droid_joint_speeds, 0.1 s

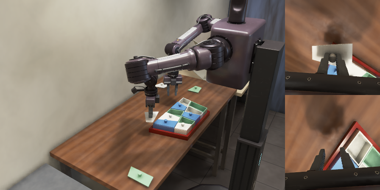R joints 87 31 -113 104 -67 -8 35, 418 -114 952, 0 0 -100, -81 -59 0, 36. L joints 82 50 -104 116 -74 -14 3, 382 190 969, 0 0 -100, 48 -88 0, 17. Torso joints 869. Base. Camera -284 1244 1739, 50 -73 -46, -83 -56 -1

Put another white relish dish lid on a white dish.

[-0.03, 0.32, 0.07, -0.40, 0.01, 0.14, 0.43, 0.68, 0.14, -0.62, -0.24, 0.21, 0.06, -0.04, 1.60, 0.91, -0.003, 0.000, 0.000, 0.00]
